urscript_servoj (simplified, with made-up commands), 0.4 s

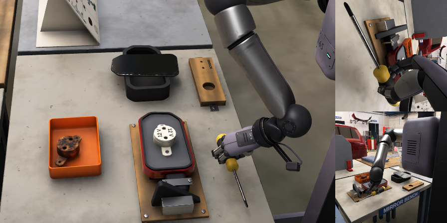R joints 95 -12 53 113 62 94 -57, 321 59 64, 1 -44 -90, 100 2 0, 23, tips 12 20 104, 20 55 105, 6 57 105, -8 35 47. Torso joints 812. Base. Camera 665 871 969, -17 -73 -67, -98 18 6
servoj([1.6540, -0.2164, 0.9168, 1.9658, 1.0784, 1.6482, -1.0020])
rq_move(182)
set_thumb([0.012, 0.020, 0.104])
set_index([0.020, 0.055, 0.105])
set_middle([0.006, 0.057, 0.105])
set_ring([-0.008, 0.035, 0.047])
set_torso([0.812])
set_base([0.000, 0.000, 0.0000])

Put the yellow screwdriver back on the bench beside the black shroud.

servoj([1.7147, -0.1815, 0.9861, 2.0253, 1.1268, 1.6830, -1.0253])
rq_move(229)
set_thumb([0.016, 0.048, 0.094])
set_index([0.018, 0.041, 0.100])
set_middle([0.005, 0.043, 0.100])
set_ring([-0.008, 0.036, 0.047])
set_torso([0.807])
